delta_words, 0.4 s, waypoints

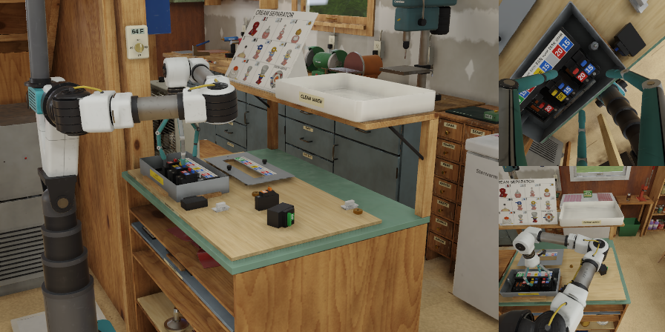R -236 558 1895, 1 100 -3, -72 -1 -69, 104, tips 0 -59 200, 51 29 199, -50 29 200. Base. Camera 1558, 0 30 95, 100 1 0

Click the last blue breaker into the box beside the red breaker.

R right 31 near 83 tipnear 3 cw 52 tipright 6 open 1t500500500i500500500m500500500 B500500500
